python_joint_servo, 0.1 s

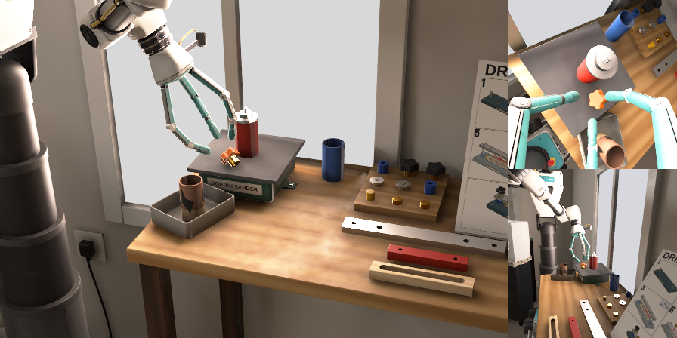R joints 88 -15 -129 123 42 -79 -150, 306 214 109, 44 15 -89, 53 -84 13, 47, tips 0 -30 200, 26 15 199, -26 15 199. Torso joints 481. Camera 969 -990 777, -39 79 -47, 91 42 -3
arm.servo_j([1.531, -0.258, -2.255, 2.152, 0.737, -1.373, -2.625])
arm.gripper.move(0.047)
arm.move_thumb(0.000, -0.030, 0.200)
arm.move_index(0.026, 0.015, 0.199)
arm.move_middle(-0.026, 0.015, 0.199)
torso.move(0.481)

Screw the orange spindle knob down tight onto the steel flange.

arm.servo_j([1.509, -0.258, -2.315, 2.171, 0.612, -1.413, -2.666])
arm.move_thumb(0.000, -0.030, 0.199)
arm.move_index(0.025, 0.015, 0.199)
arm.move_middle(-0.027, 0.016, 0.199)
